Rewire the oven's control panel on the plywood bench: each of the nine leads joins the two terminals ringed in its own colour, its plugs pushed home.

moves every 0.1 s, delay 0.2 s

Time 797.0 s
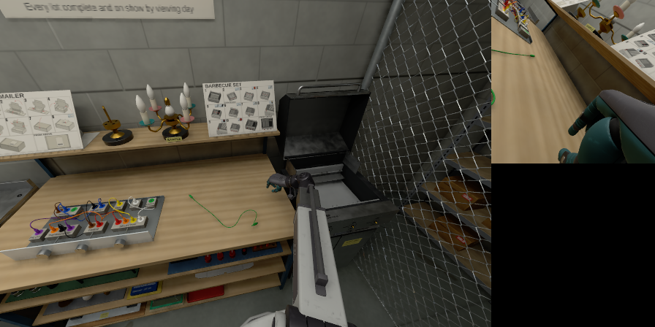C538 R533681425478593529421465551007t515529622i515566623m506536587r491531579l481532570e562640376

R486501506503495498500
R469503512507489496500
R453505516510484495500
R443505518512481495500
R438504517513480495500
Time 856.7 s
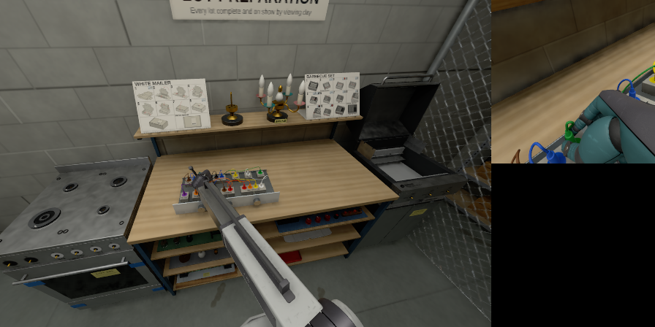C538 R430692459436562546565511576000t515541622i516562622m507533571r492529565l483530558e458656393

R501504500
R501504501t501512495i501487497
R501504501t501515494i502485496
Rt501517493i502482495
Rt501519492i503480494
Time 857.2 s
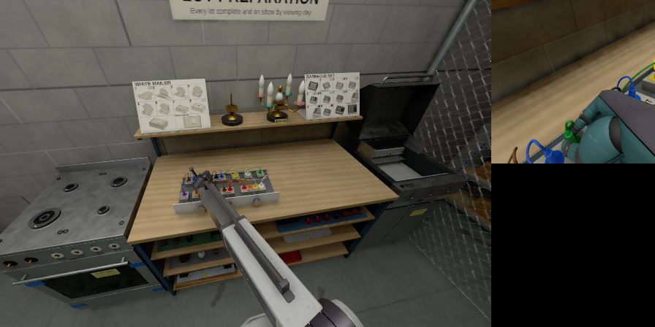C538 R430694459436562546565511576000t516541622i516563622m507533571r492529564l483530557e458657393

Rt502521490i503478493
Rt503526486i505472490
R500503501t505533480i507464484
R500504501t505534479i507463483
R500505500i507463483
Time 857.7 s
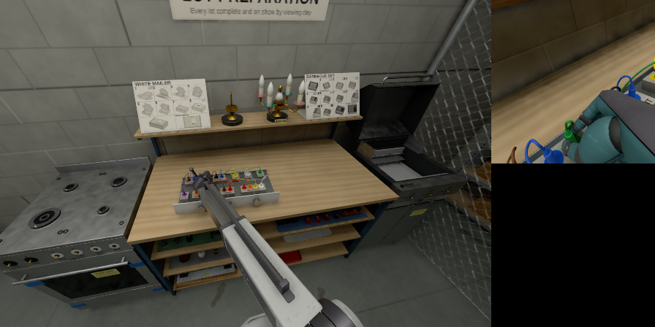C538 R430694459436562546565511576000t515542622i516562622m507533571r492529564l483530557e458658393

R500505500
R500507501m500500499
R500508501t505534479
hold
R500505500
